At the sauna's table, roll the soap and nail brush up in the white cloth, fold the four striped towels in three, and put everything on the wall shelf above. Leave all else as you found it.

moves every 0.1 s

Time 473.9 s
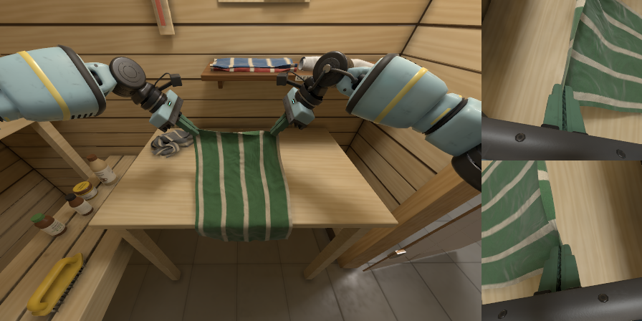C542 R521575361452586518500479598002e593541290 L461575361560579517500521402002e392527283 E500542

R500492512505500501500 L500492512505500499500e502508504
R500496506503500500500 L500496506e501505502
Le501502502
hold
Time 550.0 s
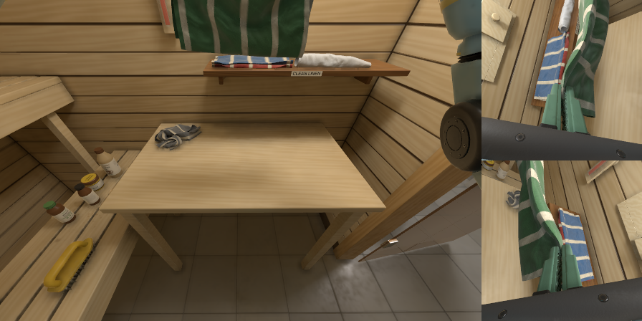C542 R526493364437548561500421561004e580531292 L466493363562548562500579438005e403523287 E500542

hold
hold
R500500500499500500500
B503500500
B512498500
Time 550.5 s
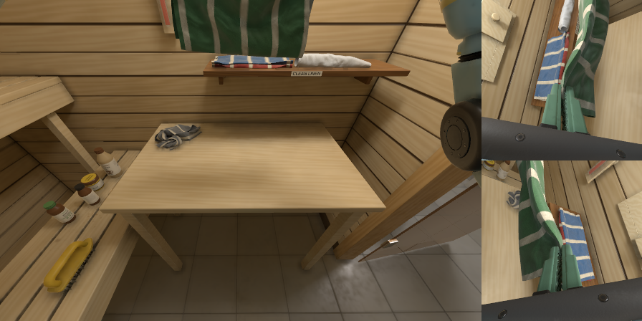C542 R526493364437548561500422562004e580531293 L466493363562548562500579439005e403523288 E500542

B525495500
R501503504 B538492500
L502503506499501500500 B549490500
L501502504 B556489500
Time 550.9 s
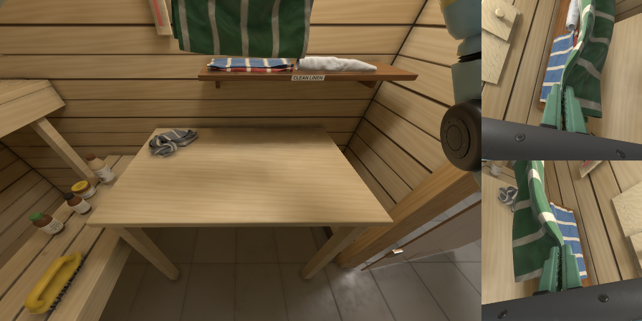C542 R526493364437548561500421562004e580531293 L466493363562548561499579438005e403523288 E500542

B560489500
B561489500
B557489499
B550490499
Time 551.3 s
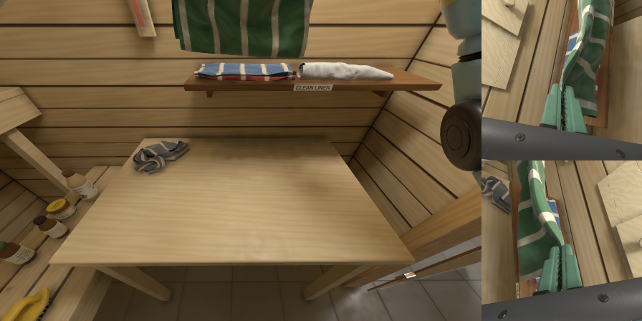C542 R526493364437548561500422562004e580531292 L466493363563549561499579438005e403523287 E500542

B541492500
B529494500
B515497500
hold
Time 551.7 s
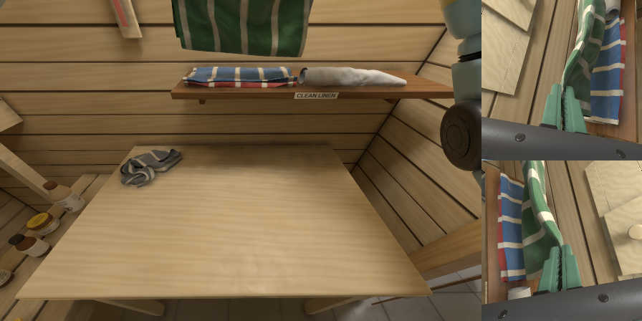C542 R526493364437549561500422562004e580531291 L466493363563549561499578438005e403523286 E500542

hold
hold
hold
hold
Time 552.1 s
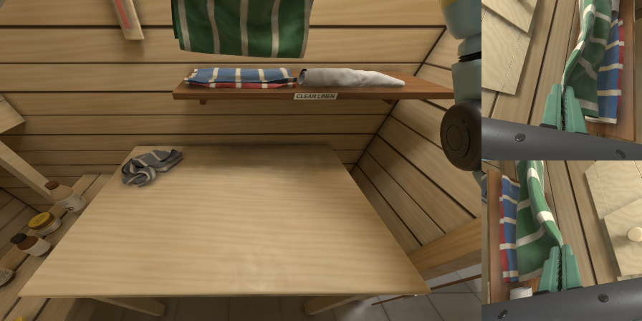C542 R526493364437548561500421562004e580531293 L466492363563548561499579438005e403523288 E500542

hold
hold
hold
hold
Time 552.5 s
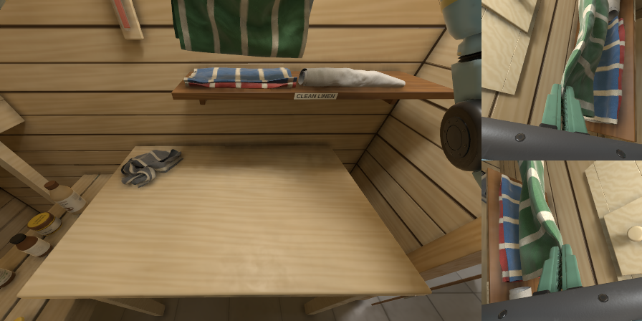C542 R526493364437548561500422562004e580531293 L466493363563548561499579438005e403523287 E500542

hold
hold
hold
hold
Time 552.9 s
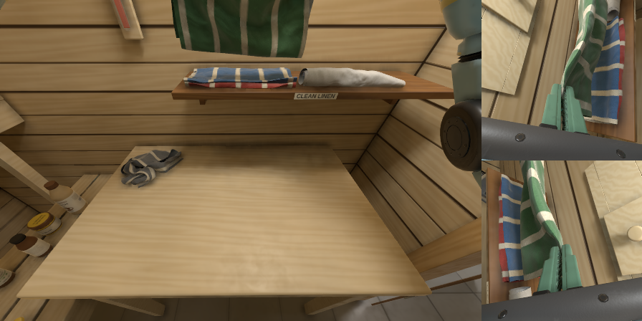C542 R526493364437548561500422562004e580531292 L466493363563548561499579438005e403523287 E500542

hold
hold
hold
hold
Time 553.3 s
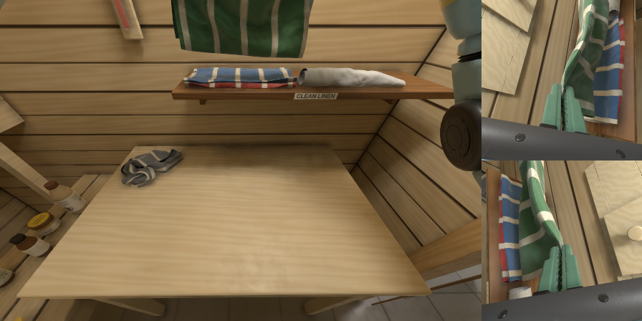C542 R526493364437548561500422562004e580531292 L466493363563548561499579438005e403523287 E500542

hold
hold
hold
hold
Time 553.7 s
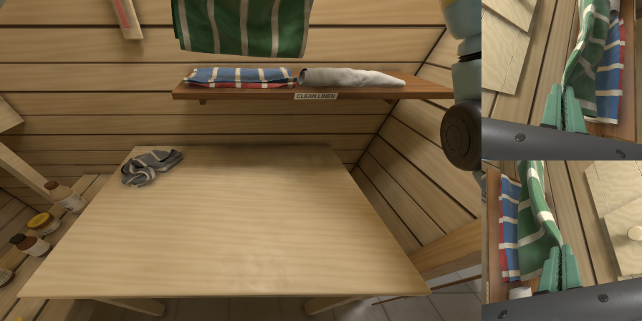C542 R526493364437548561500422562004e580531292 L466493363563548561499579438005e403523287 E500542

hold
hold
hold
hold
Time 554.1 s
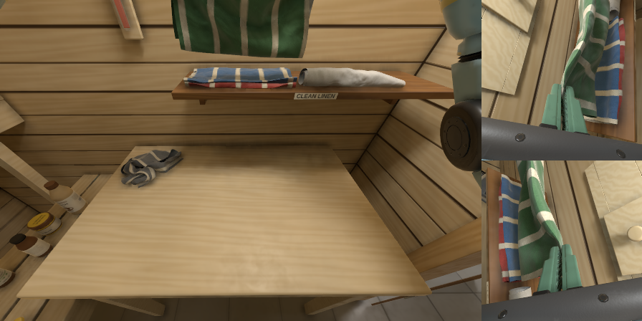C542 R526493364437548561500422562004e580531292 L466493363563548561499579438005e403523287 E500542

hold
hold
hold
hold
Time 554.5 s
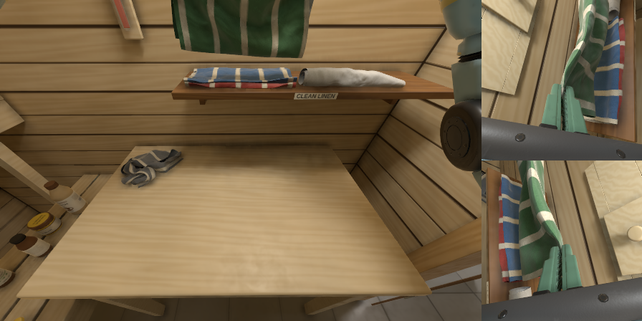C542 R526493364437548561500422562004e580531292 L466493363563548561499579438005e403523287 E500542

hold
hold
R500500505 L499500505
R499501510501500500500 L499501511501500500500
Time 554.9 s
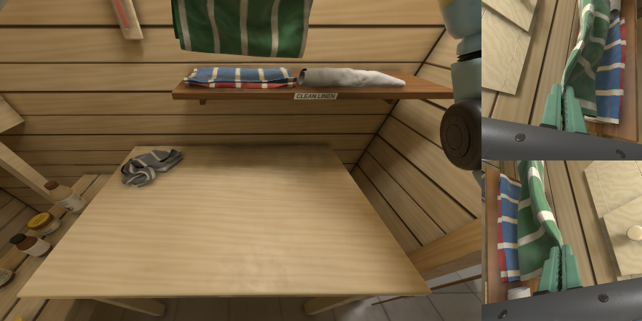C542 R526493365437548561500422562004e580530293 L466493365563548561499579438005e403523287 E500542

R498502516502500500500 L498502517502500500500
R498503521502500500500 L498503521502500500500
R498504522502500500500 L498504522502499499500
R498506521502500500500 L498505522502499499500
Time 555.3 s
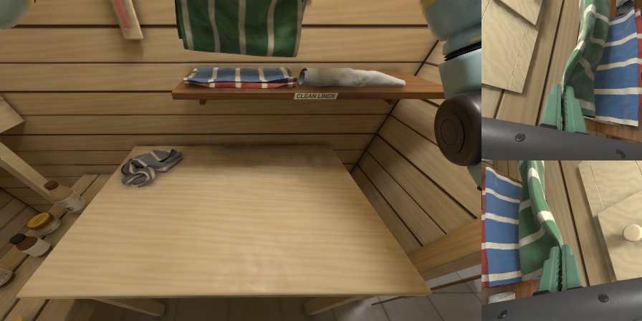C542 R525494374437546562500420559004e577528293 L465494373563546563500581441005e408523289 E500542

R499507521502500500500 L498507522502500500500
R499506521503500500500 L498507521503500500500
R499507520 L499507520
R499508520502500500500 L499508520502499500500
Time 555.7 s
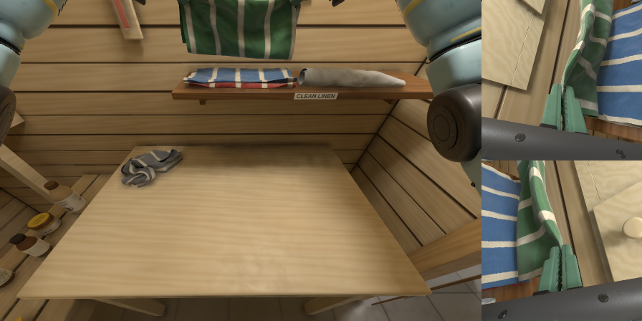C542 R525497383437544564500418557004e573527293 L465497382563544564500582443005e413523290 E500542

R499509521503500500500 L500508521503500500500
R500510522504500500500 L499510523504500500500
R500512520504500500500 L500511521504500500500
R500514516504501500500 L500514516504499500500
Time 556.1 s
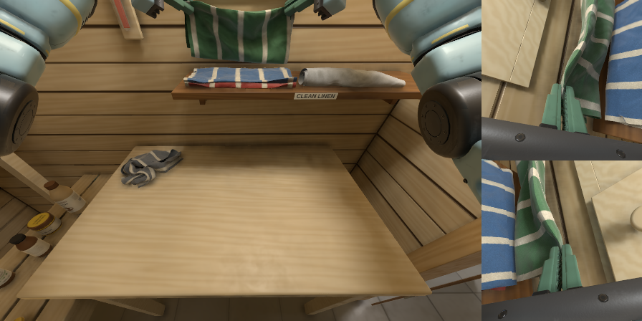C542 R525502391437541566499415552004e568525293 L464502391563540566500585448005e419522291 E500542

R501517509503501500500 L500517509503499500500
R501518503 L500519503
R501516500 L500516500
R500513499 L500512499
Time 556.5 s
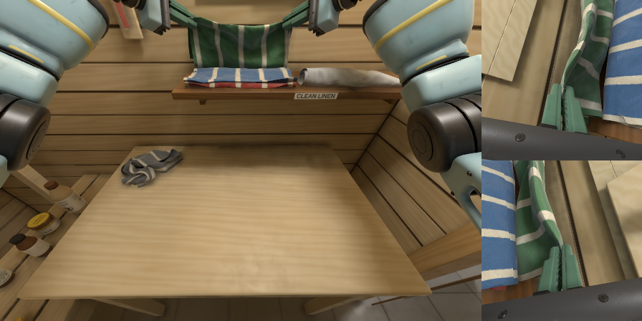C542 R525509393437539567500414550004e571533295 L465509393562539568500586450005e416529293 E500542

L500507499
R500502500
R500500500
hold
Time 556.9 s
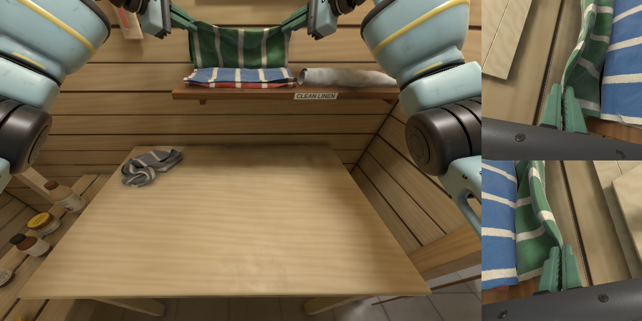C542 R525510393437539567500414550004e572535295 L465510393563539568500586450005e415531293 E500542

hold
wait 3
R501500496 L499500495
R501501491 L499501491e486504498
R501503485 L499503486499500500500
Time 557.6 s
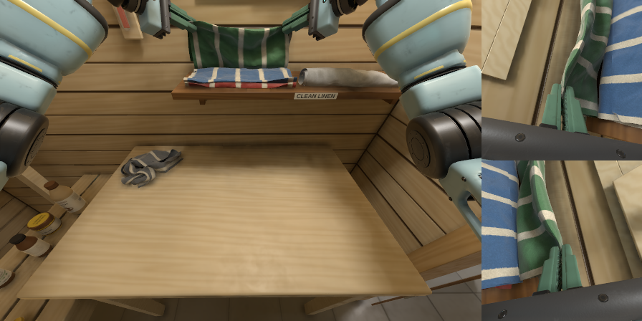C542 R525511391437539567500414550004e574537295 L464511391562539568500586450005e412532292 E500542

R501504481499499501500e512520500 L499505482
R502505480498500501500 L499507480498501500500
R501507482498500500500 L499507481
R500509483 L499509482
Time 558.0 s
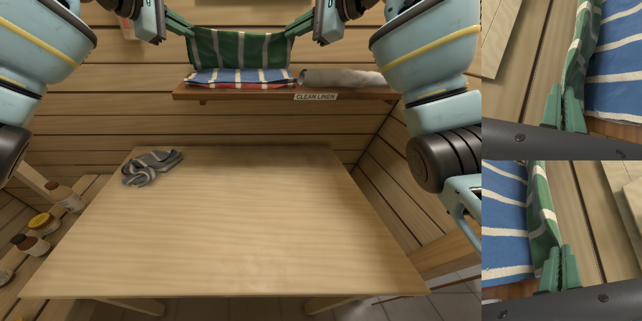C542 R525513383437540566500415552004e579545295 L464513383563540566500585448005e403537291 E500542

R500509483 L500509483499500499500
R500510483 L500511484
R500512484 L500512484
R501514485 L500514484
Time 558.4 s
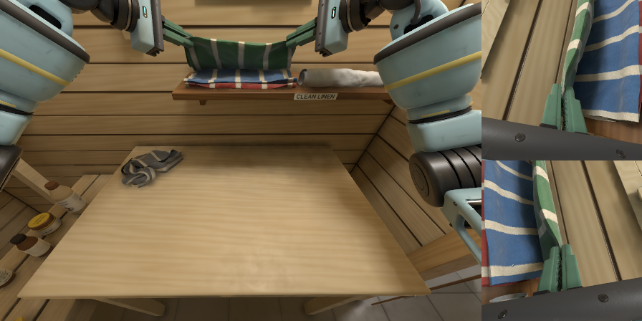C542 R525517376437540566500415552004e584553293 L464517377563540566501585448005e396543288 E500542

R501514486 L500515485
R500514486 L500514486
R500514486 L500514486
R500515486 L500515486
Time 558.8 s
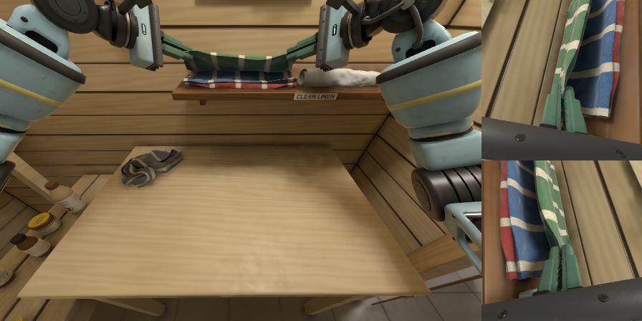C542 R525524369437540566500415552004e589560291 L464524369563540566501585447005e391549286 E500542

R500515487 L500514487
R500512490 L500512490
R500508492 L500509493
R500504496 L500505496
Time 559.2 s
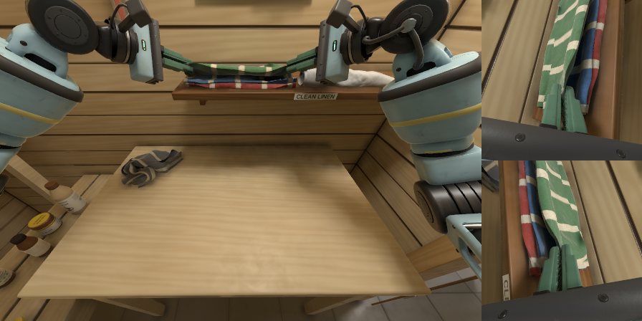C542 R525529365436540566500415552004e592565288 L464529365563540566501585447005e387553283 E500542

hold
hold
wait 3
R500500499
hold
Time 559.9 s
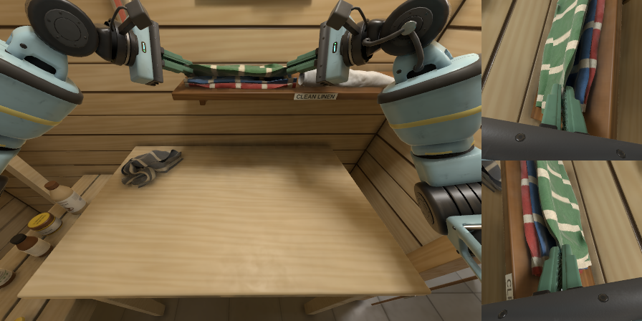C542 R525530364436540566500415552004e592565288 L464530364563540566501585447005e387553283 E500542

hold
hold
R500500500500501500515 L500500500500500501514
hold
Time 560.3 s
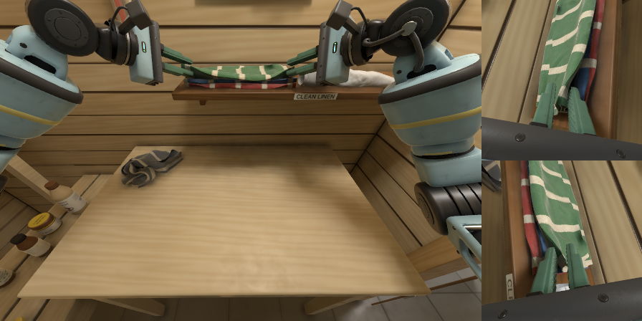C542 R525530364437540566500415552019e592565288 L464530364563541566500585448019e387553283 E500542

L500500500500500500500
hold
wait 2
R502499496 L496499496
R504498491500500500503 L492497491500500500503
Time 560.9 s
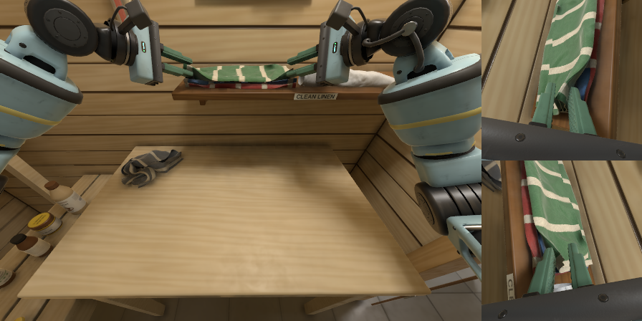C542 R525530364437540566501415552019e593565288 L464530364563541566500585447019e386553282 E500542

R506497485e506504497 L489495485
R508496481 L488495482e483497488
R508496480 L488495481e484497488
R507496479500500500503 L489496481500500500503
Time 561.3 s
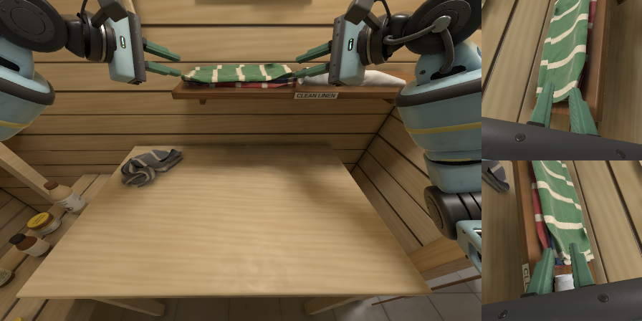C542 R528528357437540566501415552022e597566286 L459527358563541566500585448022e380552278 E500542

R506499478 L492499481
R506501478 L493500482
R505500478 L495501482
R505500478500499500503 L495500482500500500503
